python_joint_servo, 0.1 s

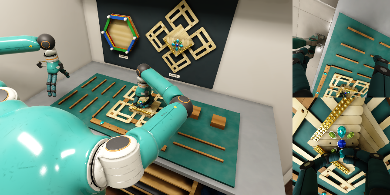R joints 101 39 -65 78 81 -93 101, 573 -62 845, 1 0 -100, 75 -67 1, 6, tips 0 -12 130, 12 11 130, -12 11 131. L joints 120 105 -83 125 -71 90 66, 392 338 979, 1 0 -100, 94 33 1, 126, tips 0 88 138, 12 -86 139, -12 -87 139. Torso joints 401. Base. Camera -139 -399 1507, 73 33 -60, 42 -91 2
right.servo_j([1.761, 0.678, -1.128, 1.361, 1.419, -1.626, 1.770])
right.gripper.move(0.006)
right.move_thumb(0.000, -0.012, 0.130)
right.move_index(0.012, 0.011, 0.130)
right.move_middle(-0.012, 0.011, 0.131)
left.servo_j([2.100, 1.826, -1.440, 2.176, -1.241, 1.571, 1.149])
left.gripper.move(0.126)
left.move_thumb(0.000, 0.088, 0.138)
left.move_index(0.012, -0.086, 0.139)
left.move_middle(-0.012, -0.087, 0.139)
torso.move(0.401)
base.move(0.000, 0.000, 0.000)

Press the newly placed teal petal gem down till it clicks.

right.servo_j([1.760, 0.678, -1.128, 1.361, 1.419, -1.626, 1.771])
right.gripper.move(0.007)
right.move_index(0.012, 0.012, 0.130)
right.move_middle(-0.012, 0.011, 0.130)
